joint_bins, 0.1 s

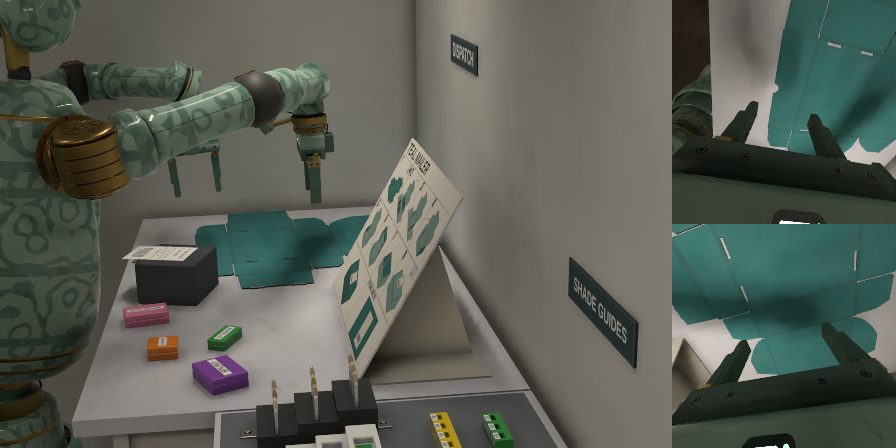R joints 111 4 -111 46 -100 100 -138, 640 -82 120, 2 -1 -100, 56 83 0, 100. L joints 106 28 -89 107 127 -108 -11, 472 76 131, 7 -4 -100, 82 -56 8, 70. Torso joints 270. Base. Camera -618 -1619 610, 63 73 -27, 75 -66 -3

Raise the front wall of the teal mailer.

128 128 128 129 128 128 128 232 128 128 128 128 128 128 128 162 128 133 128 129
